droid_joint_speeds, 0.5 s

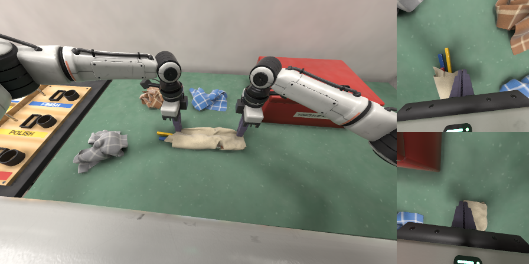R joints 71 29 -75 93 74 -96 -29, 480 -126 813, 0 0 -100, -100 2 0, 2. L joints 92 29 -104 92 91 -77 -28, 480 124 814, 0 0 -100, 100 -2 0, 2. Torso joints 309. Base. Head 6 54. Camera 141 7 1268, 58 6 -81, 10 -99 0

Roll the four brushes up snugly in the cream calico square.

[0.08, 0.05, 0.07, 0.09, 0.09, -0.11, 0.04, 1.00, 0.09, 0.05, 0.06, 0.07, 0.07, -0.10, 0.01, 1.00, 0.001, 0.000, 0.000, 0.000, 0.00, 0.00]
